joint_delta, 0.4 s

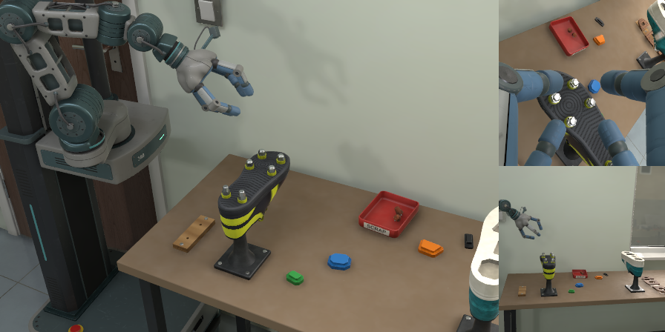R joints 72 -93 -27 132 5 25 99, 493 -40 357, 74 20 -64, 18 -98 -10, 56, tips 0 -38 157, 38 0 157, 0 38 158, -38 0 158. Torso joints 564. Base. Camera 1162 -1353 1157, -37 74 -56, 91 41 -5

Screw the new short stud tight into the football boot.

done
